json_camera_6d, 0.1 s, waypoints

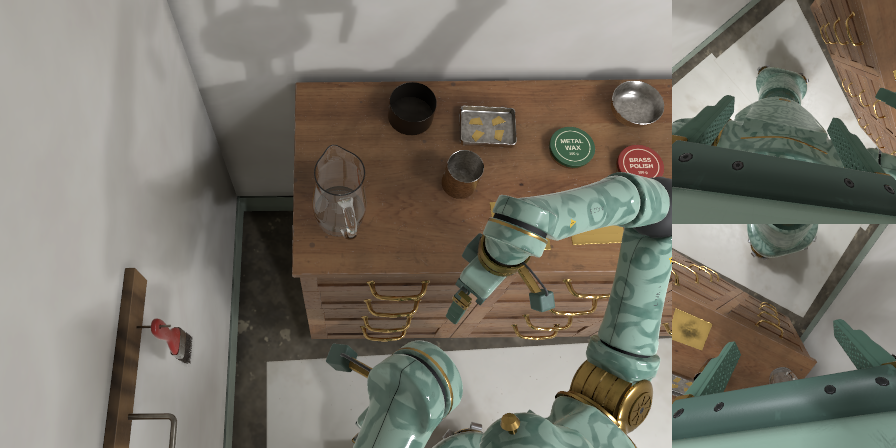R 222 104 978, -6 49 87, -69 61 -39, 110. L 78 239 804, 0 37 93, 70 -66 27, 110. Camera 1302, 0 -37 -93
{"right": {"position": [0.222, 0.104, 0.978], "rotation": [0.718, 0.628, -0.302, -0.694, 0.607, -0.387], "gripper": 0.110}, "left": {"position": [0.078, 0.239, 0.804], "rotation": [-0.715, -0.647, 0.264, 0.699, -0.664, 0.266], "gripper": 0.110}}

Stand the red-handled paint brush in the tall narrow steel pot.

{"right": {"position": [0.157, 0.126, 0.986], "rotation": [0.674, 0.618, -0.405, -0.718, 0.419, -0.556], "gripper": 0.110}, "left": {"position": [0.077, 0.239, 0.804], "rotation": [-0.715, -0.647, 0.264, 0.699, -0.664, 0.266], "gripper": 0.110}}
